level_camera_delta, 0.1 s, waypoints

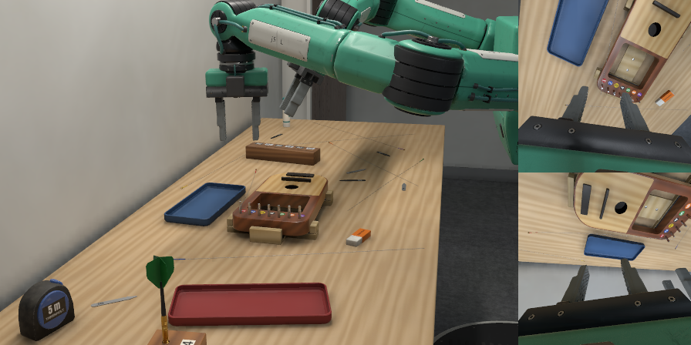R 56 259 1317, -49 87 -7, 12 -1 -99, 50. L -43 275 1155, 1 100 0, 100 -1 -6, 51. Base. Camera 462, -1 29 96, 100 2 0

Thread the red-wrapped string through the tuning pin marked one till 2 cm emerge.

done
